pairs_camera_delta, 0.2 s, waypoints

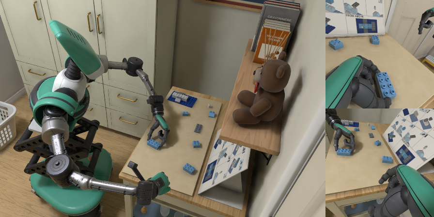R -42 305 1113, -30 43 85, 80 -38 47, 36, tips 15 12 124, 15 82 126, 6 43 74, -10 40 66, -22 39 59. L -38 166 1388, -44 90 -7, -84 -38 38, 38, tips 15 -12 124, 15 -84 126, 6 -44 72, -10 -40 65, -21 -39 58. Base. Camera 1057, 5 -76 -65

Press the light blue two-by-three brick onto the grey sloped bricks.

R: position x=+0 y=+0 z=+1 grip=+1 thumb thumb_x=+0 thumb_y=+0 thumb_z=+0 index index_x=-1 index_y=-1 index_z=+0 middle middle_x=+0 middle_y=+0 middle_z=+0 ring ring_x=+0 ring_y=-1 ring_z=-1 little little_x=+0 little_y=+0 little_z=+0 | L: position x=+0 y=+0 z=+0 grip=-15 thumb thumb_x=+4 thumb_y=-44 thumb_z=-13 index index_x=+5 index_y=+43 index_z=-12 middle middle_x=+0 middle_y=+0 middle_z=-3 ring ring_x=+0 ring_y=+0 ring_z=-3 little little_x=+0 little_y=+0 little_z=-2
